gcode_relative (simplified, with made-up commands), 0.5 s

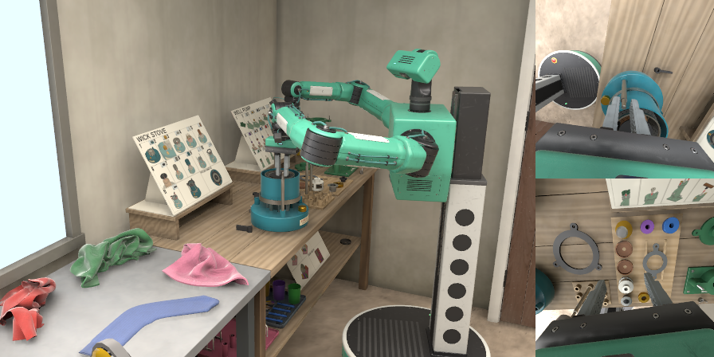R 552 -343 1009, 0 0 -100, -14 -99 0, 64. L 517 180 1005, 0 1 -100, 98 -21 -1, 18. Base. Camera 256 2037 1570, 16 -94 -30, -99 -17 0

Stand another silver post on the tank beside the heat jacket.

T1 G91 G1 X-49.0 Y101.2 Z-15.2 A-0.3 B0.3 C-0.1 S29.9
T2 G91 G1 X41.9 Y61.1 Z43.0
